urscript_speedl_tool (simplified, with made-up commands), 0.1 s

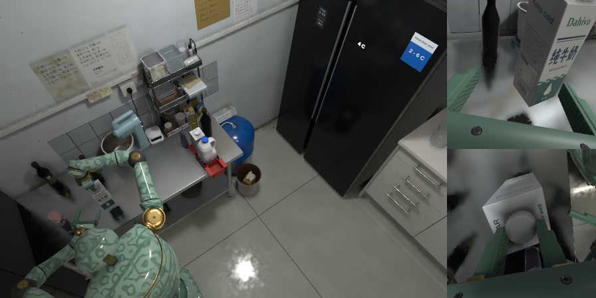R -759 1476 740, -1 100 2, 55 2 -84, 35. L -795 1584 638, -3 25 97, 100 4 2, 96. Base. Camera 1771, -3 84 55, 100 3 0

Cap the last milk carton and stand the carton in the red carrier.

right: speedl(in_tool([0.000, 0.000, 0.000, 0.00, 0.00, 0.00]), a=5)
right: rq_move(255)
left: speedl(in_tool([0.000, 0.000, 0.000, 0.00, 0.00, 0.00]), a=5)
left: rq_move(32)
set_base([-0.010, -0.022, -0.08])
